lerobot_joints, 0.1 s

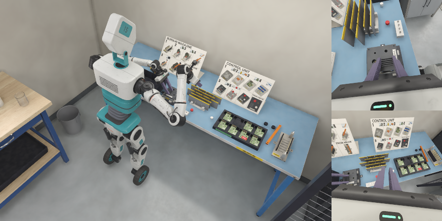R joints 99 110 -47 131 -85 100 39, 312 -485 365, 61 -22 -76, -34 -94 0, 15. L joints 63 3 -76 90 -113 66 -8, 398 -199 69, 2 -58 -82, -100 -3 0, 42. Torso joints 403. Base. Camera -896 -994 1505, 57 36 -74, 57 -82 4
{"right_j1.pos": 98.6, "right_j2.pos": 110.3, "right_j3.pos": -47.2, "right_j4.pos": 131.0, "right_j5.pos": -84.7, "right_j6.pos": 99.6, "right_j7.pos": 39.3, "right_grip.pos": 12, "left_j1.pos": 63.2, "left_j2.pos": 3.4, "left_j3.pos": -76.1, "left_j4.pos": 90.3, "left_j5.pos": -112.6, "left_j6.pos": 66.1, "left_j7.pos": -8.1, "left_grip.pos": 33, "t1.pos": 403.4, "forward.pos": 0.0, "left.pos": 0.0, "turn_left.pos": 0.0}

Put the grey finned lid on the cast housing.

{"right_j1.pos": 98.6, "right_j2.pos": 110.3, "right_j3.pos": -47.2, "right_j4.pos": 131.0, "right_j5.pos": -84.7, "right_j6.pos": 99.6, "right_j7.pos": 39.3, "right_grip.pos": 12, "left_j1.pos": 63.3, "left_j2.pos": 3.4, "left_j3.pos": -76.0, "left_j4.pos": 90.3, "left_j5.pos": -112.6, "left_j6.pos": 66.2, "left_j7.pos": -8.0, "left_grip.pos": 25, "t1.pos": 403.4, "forward.pos": 0.0, "left.pos": 0.0, "turn_left.pos": 0.0}
